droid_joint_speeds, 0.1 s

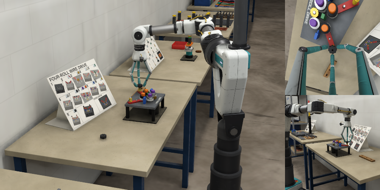R joints 71 102 -78 88 -86 83 -166, 334 -645 142, 0 0 -100, 89 -46 0, 35, tips 0 -24 199, 21 12 200, -21 12 199. Torso joints 367. Base. Camera 546 1626 927, -9 -93 -35, -99 10 -1

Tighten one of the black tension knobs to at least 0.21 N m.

[-0.02, 0.00, 0.02, 0.02, 0.00, 0.00, 0.34, 0.85, 0.000, 0.000, 0.000, 0.000, 0.000, 0.000, 0.000, 0.000, 0.000, 0.000, 0.000, 0.000, 0.00]
